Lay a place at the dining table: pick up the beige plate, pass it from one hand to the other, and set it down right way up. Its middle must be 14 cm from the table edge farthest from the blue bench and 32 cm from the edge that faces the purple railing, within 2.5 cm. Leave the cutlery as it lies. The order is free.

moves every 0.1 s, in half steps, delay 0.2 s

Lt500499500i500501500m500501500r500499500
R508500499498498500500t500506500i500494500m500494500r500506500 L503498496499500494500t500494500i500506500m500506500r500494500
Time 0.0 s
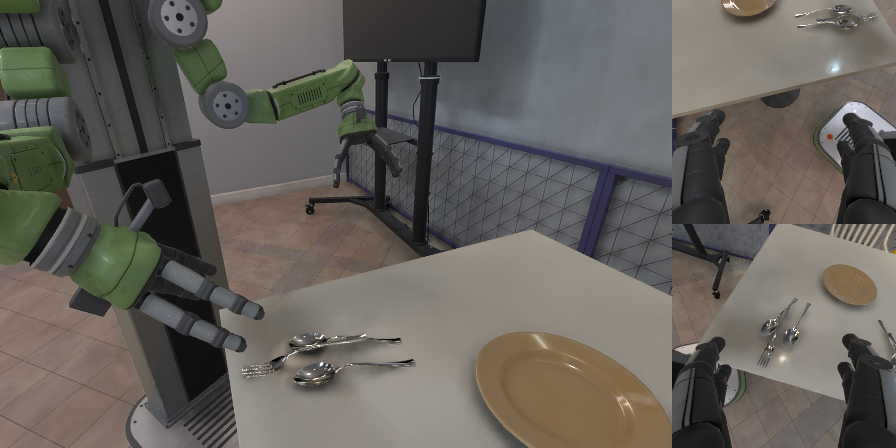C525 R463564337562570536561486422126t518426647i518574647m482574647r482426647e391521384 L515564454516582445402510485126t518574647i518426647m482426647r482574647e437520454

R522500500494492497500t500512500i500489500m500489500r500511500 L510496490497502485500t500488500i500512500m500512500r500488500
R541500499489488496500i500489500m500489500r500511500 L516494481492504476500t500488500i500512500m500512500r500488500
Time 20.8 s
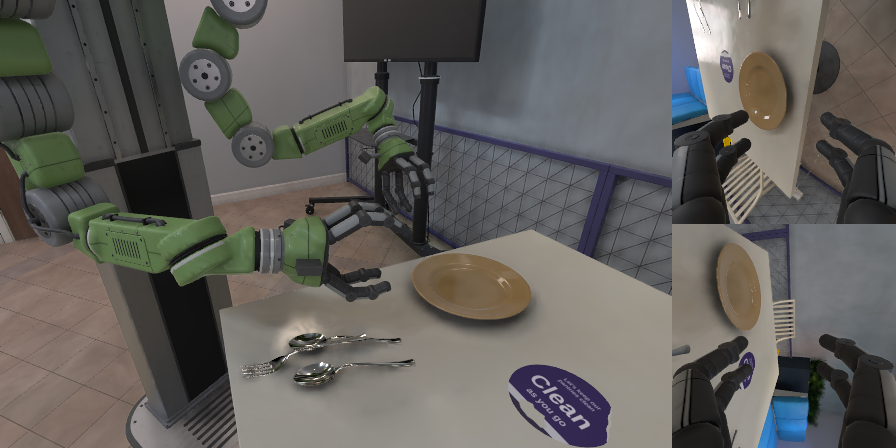C525 R515564363595518525518402505079t519452646i518547646m482547646r482452647e388552385 L540574439529574440467567567080t518548647i518452646m482452647r482548647e448544461

done
